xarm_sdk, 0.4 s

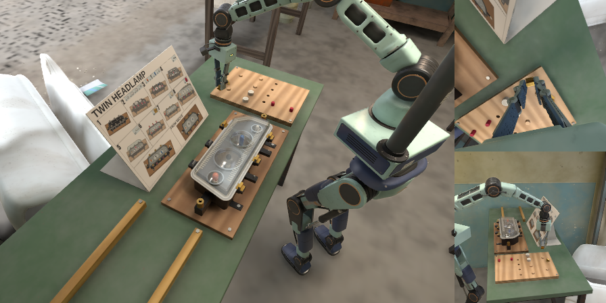R 571 347 68, 2 -1 -100, 96 27 1, 20. Base. Camera -310 866 765, 56 -37 -74, -49 -87 6
arm.set_servo_cartesian([570.9, 346.9, 68.0, 179.2, 0.7, 105.4])
arm.set_gripper_position(124)
base.move(0.0, 0.0, 0.0)

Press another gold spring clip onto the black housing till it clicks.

arm.set_servo_cartesian([497.5, 407.1, 91.7, 179.7, 0.5, 90.0])
arm.set_gripper_position(45)
